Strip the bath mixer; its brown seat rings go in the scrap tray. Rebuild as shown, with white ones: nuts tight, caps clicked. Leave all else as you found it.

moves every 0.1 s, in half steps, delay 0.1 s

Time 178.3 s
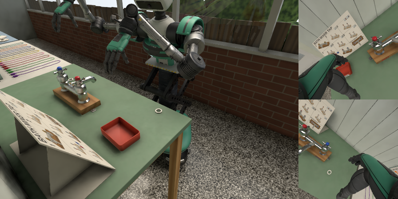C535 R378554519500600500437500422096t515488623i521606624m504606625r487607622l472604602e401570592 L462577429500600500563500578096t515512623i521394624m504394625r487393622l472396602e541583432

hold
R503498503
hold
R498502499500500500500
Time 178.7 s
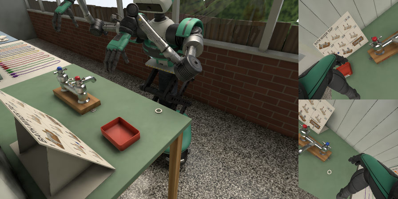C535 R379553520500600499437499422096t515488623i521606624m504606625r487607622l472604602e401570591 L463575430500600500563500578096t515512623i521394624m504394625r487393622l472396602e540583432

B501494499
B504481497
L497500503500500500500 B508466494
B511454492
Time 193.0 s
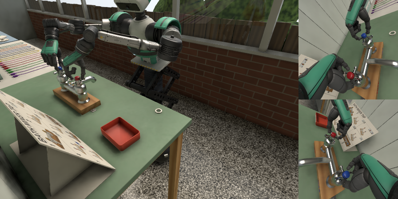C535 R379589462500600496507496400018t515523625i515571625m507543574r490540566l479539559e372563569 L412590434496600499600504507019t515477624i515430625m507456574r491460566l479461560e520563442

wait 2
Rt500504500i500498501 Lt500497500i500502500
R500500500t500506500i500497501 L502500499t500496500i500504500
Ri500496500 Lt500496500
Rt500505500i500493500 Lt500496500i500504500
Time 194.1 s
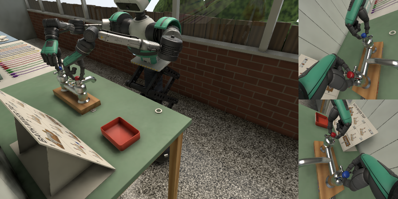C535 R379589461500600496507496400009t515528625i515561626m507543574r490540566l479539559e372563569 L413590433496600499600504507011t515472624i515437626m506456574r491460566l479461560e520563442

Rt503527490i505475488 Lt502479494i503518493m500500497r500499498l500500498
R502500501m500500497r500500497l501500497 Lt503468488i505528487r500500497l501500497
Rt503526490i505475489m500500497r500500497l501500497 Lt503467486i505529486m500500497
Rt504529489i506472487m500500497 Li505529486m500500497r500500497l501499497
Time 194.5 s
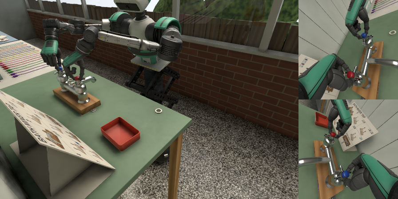C535 R379590461500600496507496400006t515530624i516560625m507544571r490540562l479539556e372563569 L413590433496600499600504507007t515469624i516439625m506456571r491460564l479461557e520563442

Rt504532487i506469485m500500497r500500497l500500498 Lt503471489i504527488m500500497r500500497
Ri506469484m500500497r500500497l500500498 Lt505469487i505530486m500500497l500500498
Rt505532486m500500497l500500498 Lm500500497r499500497l500500498
Rm500500497r500501497l500501498 Lt506469486m500500497l500500498
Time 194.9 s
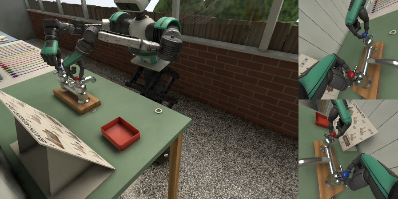C535 R379590461500600496507496400006t514531624i516560625m507544567r490540559l479539553e372563569 L413590433496600499600504508006t513469624i516440625m506456568r491460560l479460554e520563442

Lt506472489i505525489m500500497r500499497l500499498
Rm500501497l500501499 Lt506470487i505527487m500500497l500499498
Lt506469486i506529486m500500497r500499498
Rr499501499l500501499 Lm500499498r499499499l500499499
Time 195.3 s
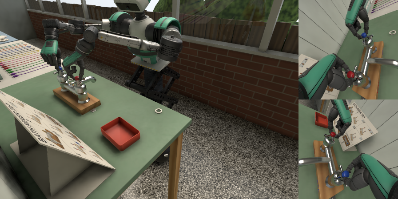C535 R379590461500600496507496400006t514531624i516560625m507545563r490541557l478540552e372563569 L413590433496600499600504507006t514468624i516439625m506456563r490459557l479459552e520563442

Ll500499499
hold
Rr500502499l500501500 Lr500498499
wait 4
Rt504523492i504477491 Lt505477492i504521492
R504500501t501507498i501493498 L501500502t501493498i501506498
Rt500499500i500501500 Lt500501500i500499500
Rt500499500 Lt500501500
Rt500499500i500501500 Lt500501500i499499500
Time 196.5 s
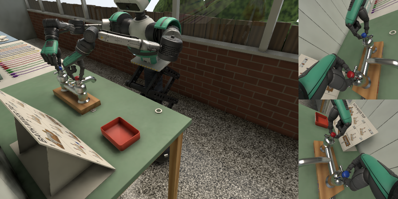C535 R379590461500600496507496400009t514529624i515562626m507545563r490543556l478542551e372563569 L413590433496600499600504507010t514471624i516437625m506455563r490457556l478458551e520563442

Rt500498500i500501500 Lt500501500i499499500
Rt501495500i501506500m500500502r500499502l500499501 Lt501506500i500494500m500500502r500501502l500501501
Rt501493500i500509499m500500504r500498504l501498503 Lt501507500i500492500m500502504r500503503l500502504
Rt501495500m500499504r500497505l501498506 Lt501505500i500494500m500501508r500502506l501503504
Rt500499500i499503500m499499508r500499506l500499504 Lt501501500i500498500m500500506r500501504l501501505
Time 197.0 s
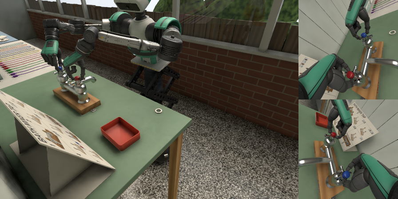C535 R379590461500600496507496400019t515523624i516569625m507545566r490542558l478540553e372563569 L413590433496600499600504507019t514477624i515430625m506456566r490459559l478460553e520563442

Rt500501500m499499507l500500502 Lm500500506r500500503
Rr500501503l500500502 Lr500500502l500500503
Ri500499500r500500502 Lm500500503r500500502
Rm500500501r500500502 Lr500500502l500500502
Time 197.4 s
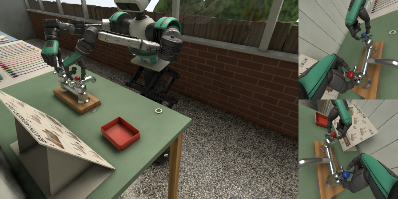C535 R379590461500600496507496400019t515523624i515571625m506543573r490541564l478540558e372563569 L413590433496600499600504507019t515477624i515429625m506457573r490460564l478461558e520563442

Rl501500501 L499498502r500500502
R501498502501500498500r500499501 L499496502r500500502
R501496502m500501501r500499501l501500501 L499496502502500499500
Rl500499501
hold
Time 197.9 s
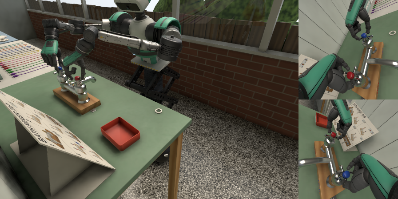C535 R379589462501600497507497400019t515523624i515571625m506543574r490540566l479540559e373563568 L412590434496600500600504507019t515477624i515429625m506456574r490460566l478461559e520563442

hold
Rt500503500i500497500 Lt500497500i500503500
Rt500504500i500495500 L502500499t500496500i500504500
R500500500t500504500i500495500 Lt500496500i500504500
Rt500504500i500495500 Lt500496500i500505500
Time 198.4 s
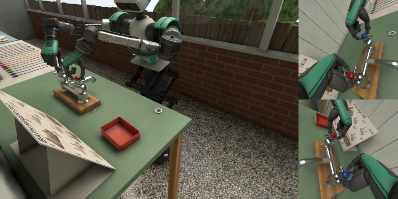C535 R379589462501600497507497400014t515526624i515567626m506544574r490540566l478539560e373563568 L412590434496600500600504507014t515473624i515432625m506456574r490460566l478461559e520563442

Rt500504500i500495500 Lt500497500i500505500
Rt500504500i500495500 Lt500497500i500505500
Rt500499500i500494500 Lt500501500i500505500
Rt501505499i501494498 Lt499500500i500501500
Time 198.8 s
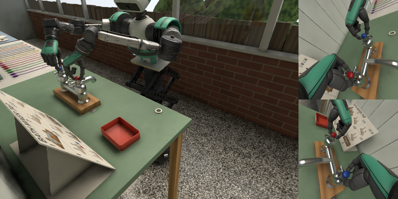C535 R379589462501600497507497400010t515528624i515563626m506544574r490540566l478539560e373563568 L413590434496600500600504507011t515472624i515437626m506456574r490460566l478461559e520563442

Rt502518494i503482493m500500497r500501498l501501498 Lt501487497i502512496m500500499r500500499l501500499
Rt503530488i505472487r500500497 Lt502475492i504524490m500500497r500500497l501500497
Rt504533486i506470485m500500497r500500497l501501497 Lt504467486i506531484
Ri506469485m500500497r500500497 L502498501i506530485m500500497r500500497
Rm500500497r500500497l500500498 Lt503468486i506531485m500500497r500500497l500500498
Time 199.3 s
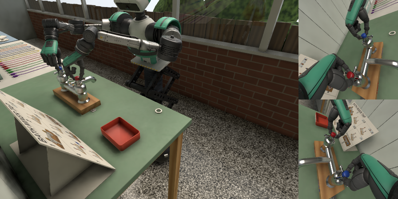C535 R379590462501600497507497400006t514531623i516561625m506544571r490540563l479540557e372563568 L412590433496600500600503508007t516469624i516440625m506456571r490460563l479461557e520563442

Rt504528489i505473488m500500497r500500497l500500498 Lm500500497l501499498
Rt505530487i506472486m500500497r500500497l500500498 Lm500500497r500500497l501499498
Rt505531486i506470485m500500497l500501498 Lm500500497r500499497l500499498
Rm500500497r500501497l500501498
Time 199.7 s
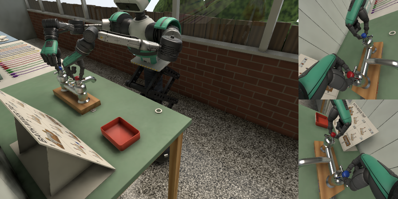C535 R379590461501600497507497400006t514531624i516560625m506544567r490540560l479540554e373563568 L413590433496600500600504508007t516469624i516439625m506456568r490460560l479460554e520563442

Rm500500497l500501498 Lm500500497r500499498l500500498
hold
Rm500501498r500501499l500501498 Lm500500497r500499498l500499498
hold
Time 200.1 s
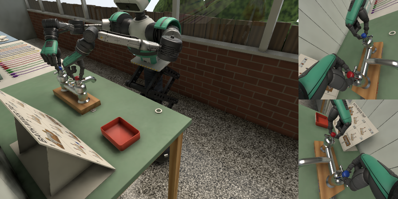C535 R379590461501600497507497400006t514532623i516561625m506545564r490541557l478542551e373563568 L413590433496600500600504508007t515469624i516439625m507456563r490458557l478459551e520563442

hold
Rr499501499 Lm500499499r499499499
L502496501
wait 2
Rt503516495i503484494 L501494502
R504500501t499500500i500499500 L501492504
Rt500499500i500501500 L503490503
Rt500499500i499501500 L502488501
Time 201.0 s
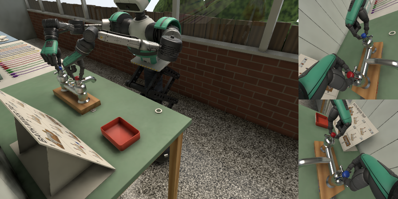C535 R379590461501600497507497400010t514529624i515562625m506545563r490542556l478542551e372563568 L413590434496600500600504508007t515469624i516439625m507455562r490458556l478458551e520563442

Rt501499500i500502500
R500500500t501499500i500502500 L501496502
Rt501494500i500507500m500498503r500500503l500498503 L500498500
Rt501493500i500507500m500499503r500499504l500499503 L500496500t509470487r500499500
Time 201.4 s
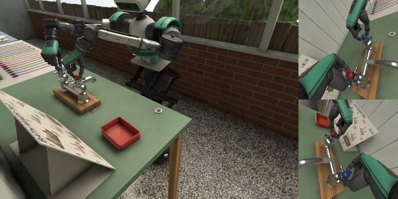C535 R379590461501600497507497400014t514527624i515566625m506545564r490542557l478542551e373563568 L413588434496600500600504507006t511468623i516439625m507455562r490458556l478458551e520563443

Rt501495500i500505500m500499507r501497504l501498506
Rt501499500i500501500m500500506r500499505l501500504
Rt500501500m500500506r500499505l500500503
Rm500500502r500500504l500500502
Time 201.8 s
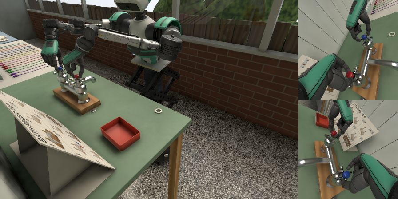C535 R379590461501600497507497400020t515522624i515571625m506544571r490540563l478540557e373563568 L413588434496600500600504507007t514468624i516439625m507455562r490457556l478458551e520563443

Rm500500502
Rm500500502r500500502
Rl500500501 L500500500
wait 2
Rl501499501 L500492500t506475490i504524489
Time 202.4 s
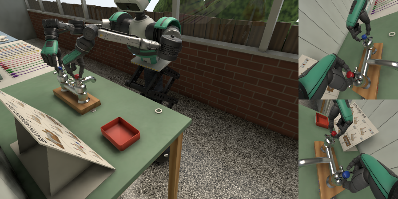C535 R379590461501600497507497400019t515523624i515571625m506543574r490540566l478540559e373563568 L413588434496600500600504507007t514468624i516439625m507455562r490457556l478458551e520563443

L500488500t506479493i503520492
L500488500t506483495i503517494
Lt503485495i502515495
Lt501486496i501513496
